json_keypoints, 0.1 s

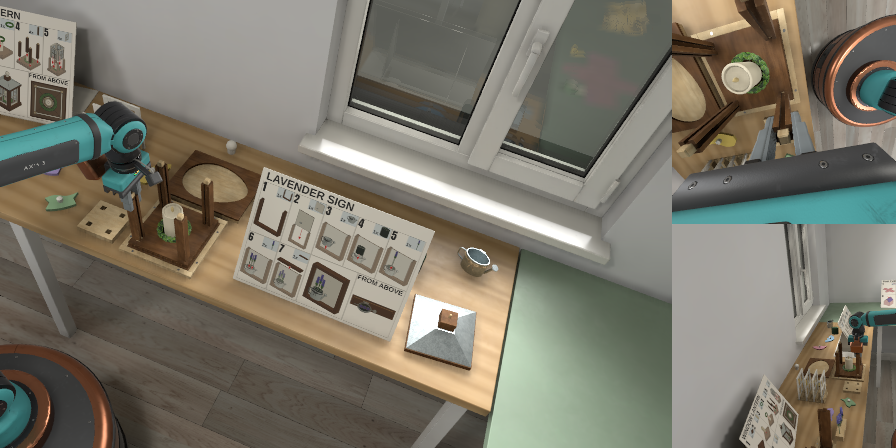R 493 -192 930, 0 1 -100, -100 7 0, 21. Base. Camera -259 -740 1953, 65 6 -76, 27 -95 15
{"arm": {"points": [492.6, -192.1, 1049.9, 513.1, -193.0, 929.9, 472.0, -190.1, 930.0]}, "base": [0.0, 0.0, 0.000]}

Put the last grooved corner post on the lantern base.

{"arm": {"points": [492.4, -192.4, 1040.6, 502.8, -192.7, 920.6, 482.4, -191.2, 920.6]}, "base": [0.2, 0.0, 0.000]}
